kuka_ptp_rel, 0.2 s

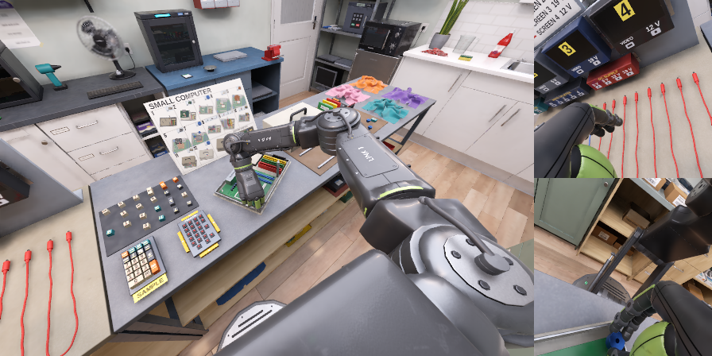R joints 86 28 -108 75 -61 95 47, 425 -172 38, 0 -1 -100, -100 7 0, 13, tips 15 29 124, 24 57 126, 6 56 125, -10 41 57, -21 41 51. L joints -11 67 40 129 55 -104 48, 349 471 219, 0 0 -100, -82 -57 1, 96, tips 15 12 123, 21 -106 124, 4 -106 125, -13 -107 122, -28 -104 102. Torso joints 462. Base. Head -28 48. Camera 92 -35 569, 59 -32 -74, -47 -88 0

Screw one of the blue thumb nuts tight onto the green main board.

R: PTP_REL {A1 -1.19, A2 6.07, A3 2.06, A4 2.57, A5 4.71, A6 -9.10, A7 15.96}
R: GRIP(0.0)
R: SET_index({index_x -1.0, index_y -1.1, index_z -1.3})
R: SET_ring({ring_x -0.9, ring_y 0.7, ring_z -0.4})
R: SET_little({little_x -0.3, little_y 0.8, little_z -0.9})
